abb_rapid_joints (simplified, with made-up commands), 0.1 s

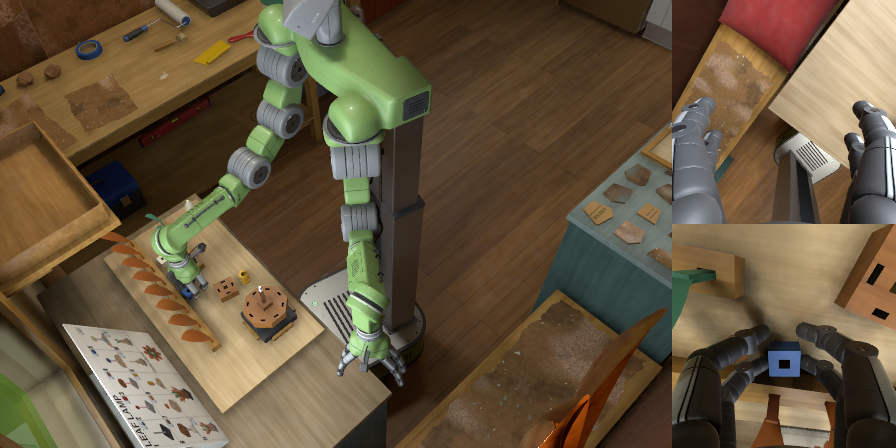R joints -22 17 29 47 37 -114 -56, 549 -16 37, 0 -2 -100, -42 91 -2, 24, tips 18 -21 146, 18 19 146, -18 23 147, -18 -23 147. L joints 65 -42 84 73 133 131 -153, 237 535 189, 8 18 -98, 77 -64 -5, 126, tips 18 74 147, 18 -74 147, -18 -74 147, -18 74 147. Torso joints 824. Base. Camera 502 1039 1540, -23 -56 -80, -88 46 -6
T_ROB_R: MoveAbsJ [-21.7,16.9,29.4,46.8,36.6,-113.9,-55.6], v10, fine, tool0;
T_ROB_R: g_MoveTo 24.1;
T_ROB_R: Set_thumb [18.3,-20.7,146.2];
T_ROB_R: Set_index [18.4,19.5,146.1];
T_ROB_R: Set_middle [-18.4,22.7,146.6];
T_ROB_R: Set_ring [-18.4,-22.6,146.5];
T_ROB_L: MoveAbsJ [65.4,-41.7,84.5,73.0,132.5,130.8,-153.0], v10, fine, tool0;
T_ROB_L: g_MoveTo 126.1;
T_ROB_L: Set_thumb [18.4,74.0,146.6];
T_ROB_L: Set_index [18.4,-74.1,146.5];
T_ROB_L: Set_middle [-18.4,-74.1,146.5];
T_ROB_L: Set_ring [-18.4,74.1,146.5];
Set_torso [824.4];
Set_base [0.0,0.0,0.0];

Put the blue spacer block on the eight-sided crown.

T_ROB_R: MoveAbsJ [-21.7,16.8,29.5,46.8,36.7,-114.1,-55.5], v10, fine, tool0;
T_ROB_R: g_MoveTo 0.0;
T_ROB_R: Set_thumb [18.3,-4.8,139.6];
T_ROB_R: Set_index [18.4,-4.1,135.5];
T_ROB_R: Set_middle [-18.4,-2.9,136.1];
T_ROB_R: Set_ring [-18.4,3.0,136.0];
